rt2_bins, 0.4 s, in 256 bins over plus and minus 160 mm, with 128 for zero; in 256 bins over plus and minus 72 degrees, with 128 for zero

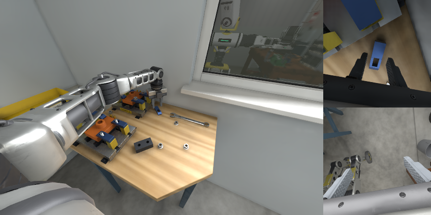R 269 -419 206, 0 0 -100, -7 -100 0, 110. L 605 301 44, 0 0 -100, 75 -66 0, 42. Base. Camera 118 37 455, 71 34 -61, 43 -90 0

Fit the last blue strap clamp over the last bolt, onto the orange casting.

0 128 128 128 128 128 128 0 128 129 114 128 128 128 159 128 128 128
